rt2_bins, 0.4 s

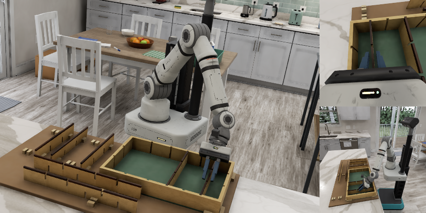R 462 472 73, 67 13 -73, 20 -98 0, 20. Base. Camera 1666 880 835, -82 -44 -38, -50 86 11

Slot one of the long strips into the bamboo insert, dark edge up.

0 149 106 165 127 128 152 171 128 128 128
